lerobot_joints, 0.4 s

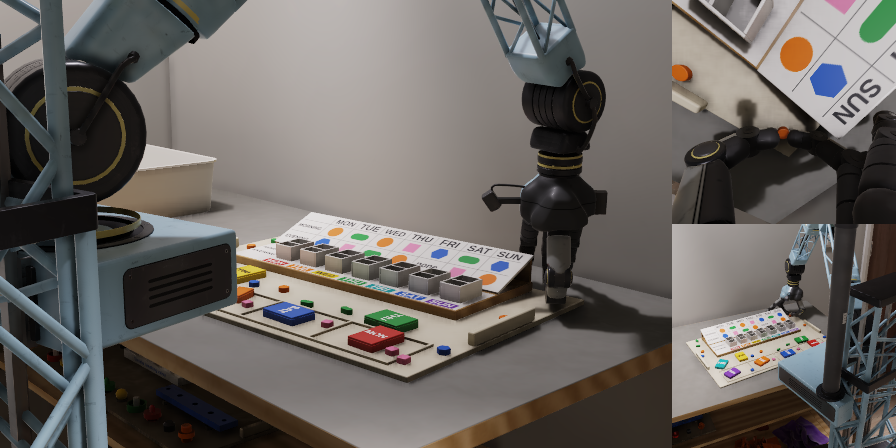R joints 29 41 9 105 -5 32 -49, 686 -235 817, 6 3 -100, 86 50 7, 8, tips 0 -18 158, 30 117 163, 0 14 160, -30 117 163. Torso joints 452. Camera -505 -773 1199, 77 60 -22, 61 -79 0
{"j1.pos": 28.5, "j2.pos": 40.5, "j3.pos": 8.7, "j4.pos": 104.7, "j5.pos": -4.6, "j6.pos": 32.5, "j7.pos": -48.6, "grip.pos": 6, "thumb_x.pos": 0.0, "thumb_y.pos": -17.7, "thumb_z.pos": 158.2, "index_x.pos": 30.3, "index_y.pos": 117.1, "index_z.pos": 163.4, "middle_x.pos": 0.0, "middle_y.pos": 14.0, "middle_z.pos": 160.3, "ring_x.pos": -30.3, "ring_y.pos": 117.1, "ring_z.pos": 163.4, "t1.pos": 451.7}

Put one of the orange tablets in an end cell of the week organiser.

{"j1.pos": 28.6, "j2.pos": 39.9, "j3.pos": 8.8, "j4.pos": 104.7, "j5.pos": -4.5, "j6.pos": 33.0, "j7.pos": -48.6, "grip.pos": 0, "thumb_x.pos": 0.0, "thumb_y.pos": -16.2, "thumb_z.pos": 157.4, "index_x.pos": 30.3, "index_y.pos": 114.2, "index_z.pos": 165.2, "middle_x.pos": 0.0, "middle_y.pos": 10.7, "middle_z.pos": 158.8, "ring_x.pos": -30.3, "ring_y.pos": 114.2, "ring_z.pos": 165.2, "t1.pos": 451.8}
